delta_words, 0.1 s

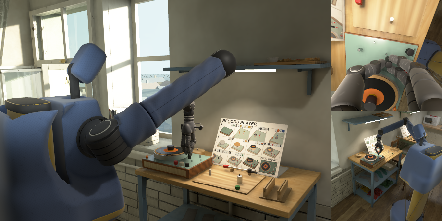R 121 495 1665, 0 100 0, -52 0 -85, 4, tips 0 -14 177, 15 15 179, -15 11 178. Base. Camera 623, 0 15 99, 100 3 0

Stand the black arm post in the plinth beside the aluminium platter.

R right 5 down 1 tipaway 0 close 4t500508497i500492497m500495498 B500500500
